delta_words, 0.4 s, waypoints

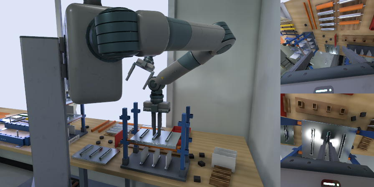R 83 363 924, 1 100 0, 93 -1 -36, 14. L -33 148 1306, -48 86 -18, 85 41 -33, 128. Base. Camera 1342, 0 17 99, 100 0 0

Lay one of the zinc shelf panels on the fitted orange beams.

R down 6 tipaway 0 close 14 L right 1
